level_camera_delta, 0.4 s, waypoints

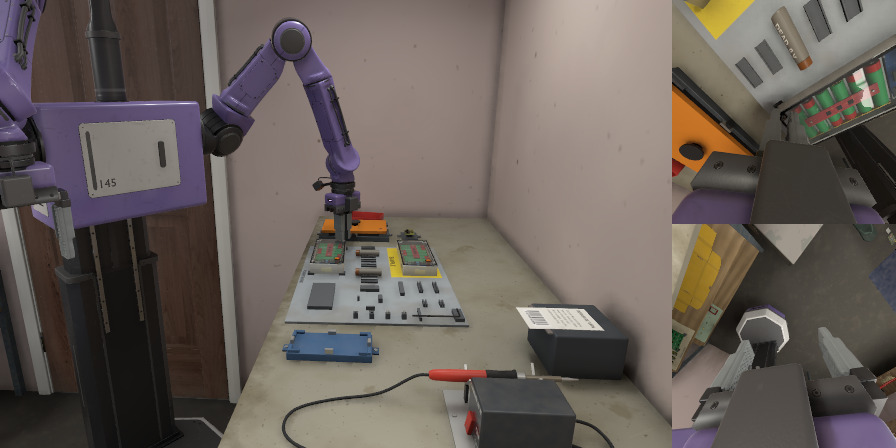R -418 210 588, 0 100 0, -70 0 -72, 94. L 17 388 1268, 0 100 0, -74 0 -67, 13. Base. Camera 439, 0 27 96, 100 1 0

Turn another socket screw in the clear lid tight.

R500500500 L500500500500385500500 B500500500
